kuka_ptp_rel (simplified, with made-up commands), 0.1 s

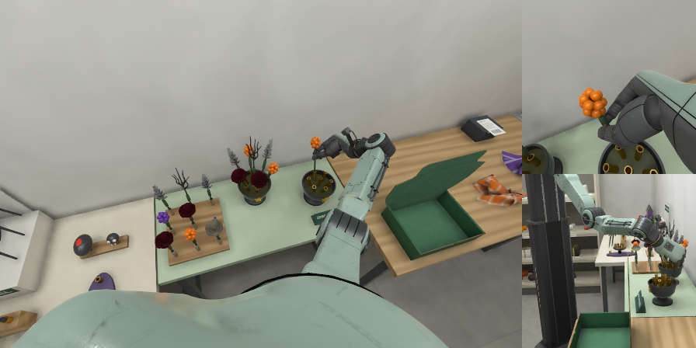R joints -1 42 52 42 -77 1, 752 205 212, -37 61 -70, 93 29 -24, 0, tips 20 42 149, 22 68 151, 8 54 78, -14 50 69. Torso joints 744. Base. Head 33 53. Camera 93 40 936, 50 33 -80, 55 -84 0

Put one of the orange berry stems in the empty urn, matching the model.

PTP_REL {A1 0.02, A2 -0.06, A3 -0.02, A4 0.01, A5 0.04, A6 -0.07}
